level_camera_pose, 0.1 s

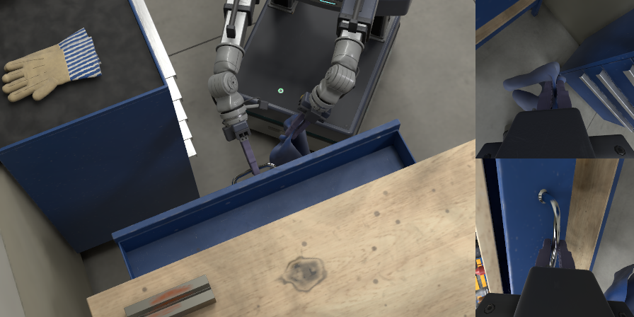R -66 1911 806, 32 58 -75, -21 82 54, 12. L 34 1969 939, -52 82 -23, -84 -44 33, 7. Camera 2708, -5 91 40, 100 6 0
R484978452532558425479582554012 L509992485448582477416456533007

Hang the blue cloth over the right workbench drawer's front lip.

R483978452531557424478582553038 L508992485448582477416456533006
